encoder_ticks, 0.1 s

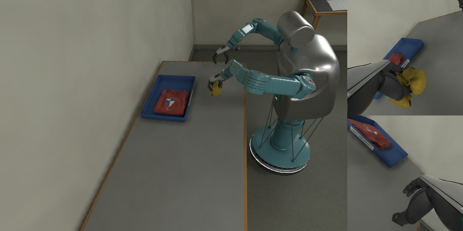R joints 106 59 -82 125 61 -81 67, 540 -225 97, 0 1 -100, 100 1 0, 61, tips 15 9 124, 21 85 125, 4 84 125. L joints 136 32 -118 117 70 -60 83, 550 101 97, 0 1 -100, -99 16 0, 4, tips 17 -37 123, 29 -55 125, 3 -58 125. Torso joints 160. Base. Camera 474 1151 962, 25 -65 -72, -97 -23 -12
3249,2715,1113,3467,2737,1130,2810,61,15,9,124,21,85,125,4,84,125,3597,2416,704,3381,2839,1367,2993,4,17,-37,123,29,-55,125,3,-58,125,160,0,0,2048

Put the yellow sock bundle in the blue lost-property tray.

3249,2717,1113,3468,2737,1131,2809,61,15,9,124,21,85,125,4,84,125,3597,2415,704,3381,2839,1367,2993,0,19,-69,107,20,-37,115,4,-47,119,160,8,-2,2049
